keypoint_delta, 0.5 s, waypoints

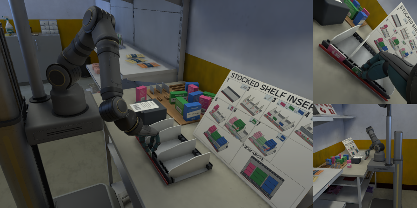R -14 459 579, 4 100 3, 93 -5 38, 0, tips 13 33 105, 18 45 106, 4 46 105. Base. Camera 495, 1 44 90, 100 -3 0

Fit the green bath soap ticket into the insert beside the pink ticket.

R501500499495500499503500502t501496500i500503500m500503500 B500500500
